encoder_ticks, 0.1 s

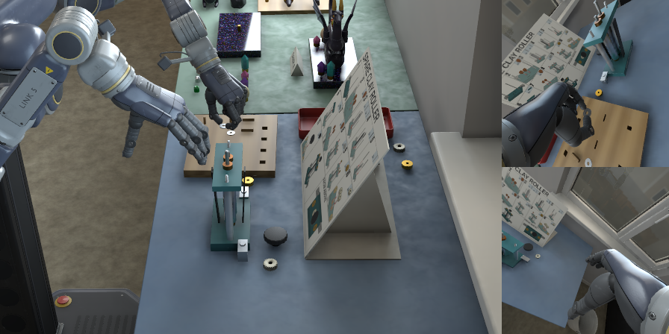R joints 93 93 -40 90 95 -103 1, 361 -470 387, 0 0 -100, 100 0 0, 96, tips 15 -12 123, 21 106 124, 4 106 125, -13 107 122, -28 104 102. L joints 47 86 -102 118 57 -48 37, 423 59 103, 3 -2 -100, -71 70 -4, 6, tips 18 -31 107, 18 -60 109, 6 -44 64, -10 -42 58, -21 -41 52. Torso joints 544. Base. Camera 531 -1569 1100, -3 83 -56, 100 1 -3
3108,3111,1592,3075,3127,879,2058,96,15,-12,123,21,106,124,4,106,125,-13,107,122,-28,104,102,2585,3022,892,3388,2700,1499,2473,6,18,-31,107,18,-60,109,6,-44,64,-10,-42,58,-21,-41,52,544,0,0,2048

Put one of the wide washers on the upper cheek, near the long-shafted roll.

3106,3117,1594,3069,3129,876,2058,96,15,-12,123,21,106,124,4,106,125,-13,107,122,-28,104,102,2496,3068,963,3397,2736,1425,2550,0,18,-34,105,19,-55,106,6,-44,64,-10,-42,58,-21,-40,53,541,0,0,2048
